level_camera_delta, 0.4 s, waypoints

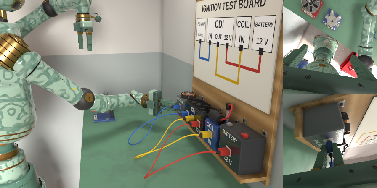R 139 356 1090, 82 0 -57, 0 -100 1, 15. L -271 114 1271, 0 100 0, 51 0 -86, 110. Base. Camera 1291, 0 26 96, 100 1 0

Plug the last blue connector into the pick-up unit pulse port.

R510500501500500500485 L501500500 B500500500
